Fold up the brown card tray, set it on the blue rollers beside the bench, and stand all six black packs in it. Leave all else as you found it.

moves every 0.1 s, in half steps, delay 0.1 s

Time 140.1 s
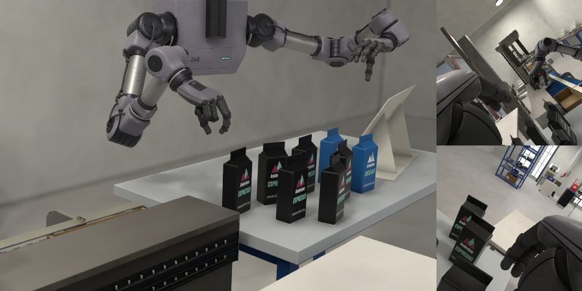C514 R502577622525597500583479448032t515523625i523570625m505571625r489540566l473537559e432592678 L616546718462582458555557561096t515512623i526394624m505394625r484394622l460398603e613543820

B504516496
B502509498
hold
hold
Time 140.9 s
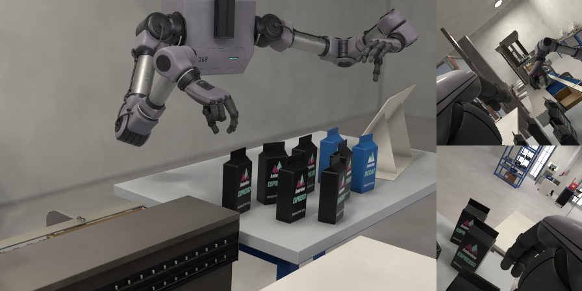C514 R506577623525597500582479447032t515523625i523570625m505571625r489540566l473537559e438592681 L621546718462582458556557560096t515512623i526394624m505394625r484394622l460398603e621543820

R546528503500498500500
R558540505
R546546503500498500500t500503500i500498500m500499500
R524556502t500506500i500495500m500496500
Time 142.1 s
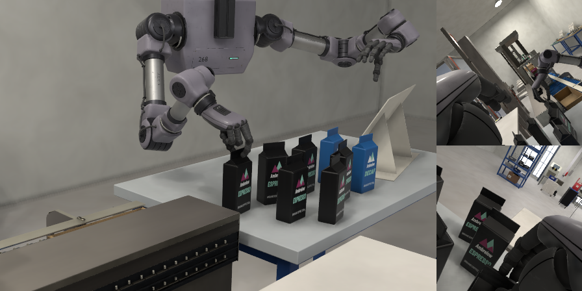C514 R517592624525597501583479448014t515533624i522561625m505563625r489540566l473538560e455599693 L621546718462582458556557560096t515512623i526394624m505394625r484394622l460398603e622543820

Rt500503500i499494500m500495500
Rt500504500i499494500m500495500
Rt500504500i499494500m500495500
Rt500501500i500495499m500495500
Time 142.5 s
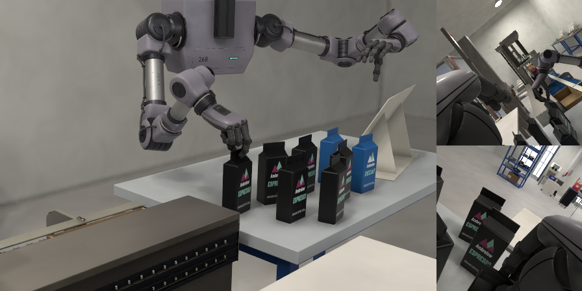C514 R517592624525597501583479448004t515537624i521555626m505557625r489540566l473538560e455599693 L621546718462582458556557560096t515512623i526394624m505394625r484394622l460398603e622542820

Rt500499500i500498499m500495500
Rt501507498i500495498m500498499
Rt503523491i499488495m500493495r500500497l500500498
Rt505535483i498481492m500487491
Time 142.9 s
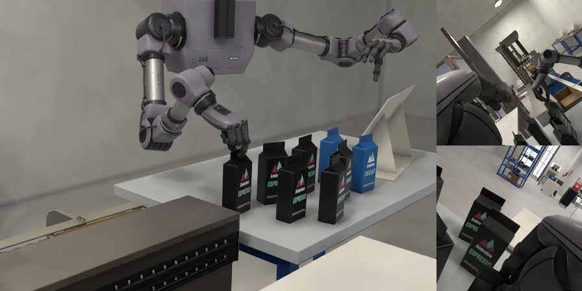C514 R517592624525597501583479448000t515537624i521553625m505553625r489540566l473538559e455599692 L621546718462582458556557560096t515512623i526394624m505394625r484394622l460398603e622542820

Rt505537480i498479490m500485490r500500497l500500497
Ri498478490r500500497
Ri498478489m500484490r500500497l500500498
Rr500500497l500500498
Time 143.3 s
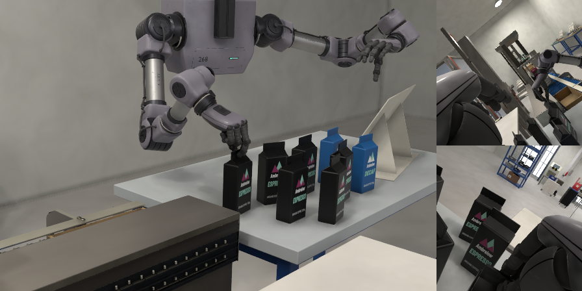C514 R517593624525597501583479448000t514540624i521553626m505552624r489540562l473538556e455599693 L621546718462582458556557560096t515512623i526394624m505394625r484394622l460398603e622543820

R500498500m500484491r500500497l500500498
R500488500
R500472500r500501497l500501498
R500444498
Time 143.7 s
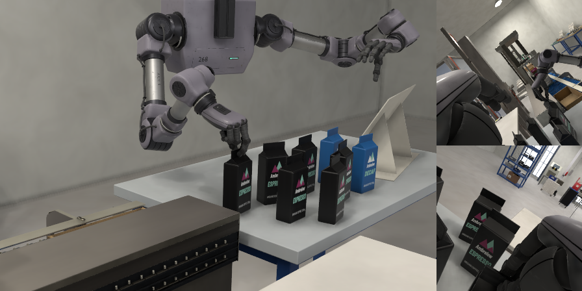C514 R517591624525597501583479448000t514540624i521552626m505552624r489540558l473538554e455599692 L621546718462582458556557560096t515512623i526394624m505394625r484394622l460398603e622543820

R500422498
R500410498r500501499l500501498
R500416500
R500448500
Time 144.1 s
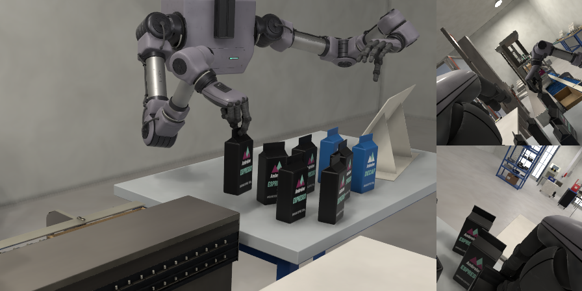C514 R517575624525597501583479448000t514540624i521552626m505552624r488542556l472539552e458594685 L621546718462582458556557560096t515512623i526394624m505394625r484394622l460398603e622542820

R498480500
hold
R500498500
R494498494
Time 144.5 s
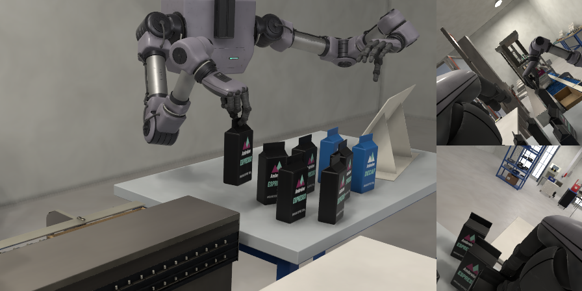C514 R517571624525597501583479448000t514540624i521552626m505552624r488542556l472539551e460591681 L621546718462582458556557560096t515512623i526394624m505394625r484394622l460398603e622543820

R460496473500502500500
R421494449500504500500
R399492437500506500500
R395492436
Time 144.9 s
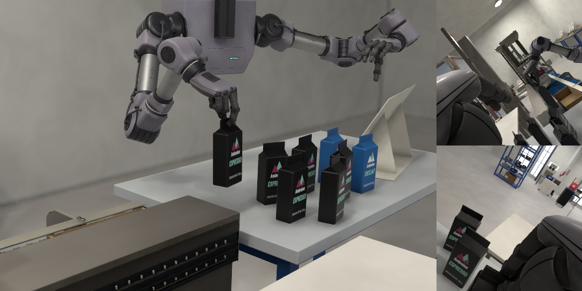C514 R506570617525597500582479446000t514540624i521552626m505552625r488542556l472539551e446588676 L621546718462582458556557560096t515512623i526394624m505394625r484394622l460398603e622542820

R399492437502504500500
R397492436502506500500
R397490436500506498500
R397492436500506498500t507535480m500485490r500501500l500501500
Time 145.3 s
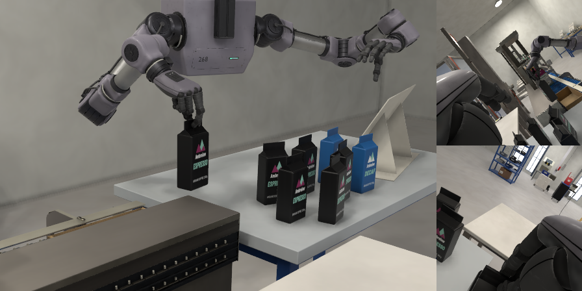C514 R485569604524597501580480443000t514540624i521552626m505552625r488542556l472539551e414573671 L621546718462582458556557560096t515512623i526394624m505394625r484394622l460398603e622542820

R399492435500506500500
R401492437500506500500
R397492436498506500500
R397492436498506500500
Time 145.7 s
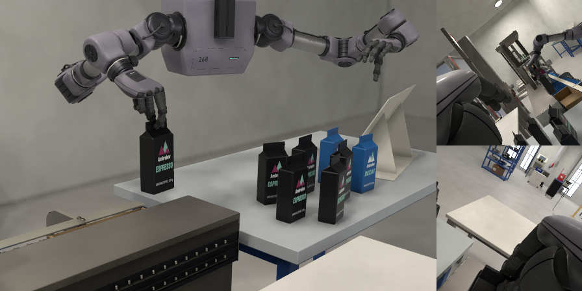C514 R464568591525597500578480440000t514540624i521552626m505552624r488543556l472540551e398558671 L621546718462582458556557560096t515512623i526394624m505394625r484394622l460398603e622542820

R401492435500506500500
R399490435500506502500
R397492436500506502500
R405492439
